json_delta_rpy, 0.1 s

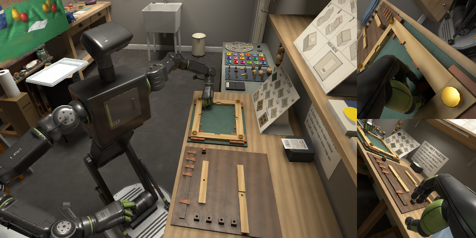R 382 -221 152, 8 50 -86, 14 85 51, 36, tips 15 22 124, 24 72 125, 6 72 125, -10 40 66, -22 39 59. L 33 644 27, 11 7 -99, -44 90 1, 10, tips 15 -30 124, 15 -64 125, 7 -44 68, -10 -41 60, -21 -40 55. Base. Camera 840 -385 926, -57 54 -61, 70 71 -3

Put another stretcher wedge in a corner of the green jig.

{"left": {"position": {"x": 0.4, "y": 0.0, "z": 0.1}, "grip": 0.15, "thumb": {"thumb_x": -0.4, "thumb_y": 2.6, "thumb_z": 0.2}, "index": {"index_x": 0.0, "index_y": -2.0, "index_z": 0.1}}}
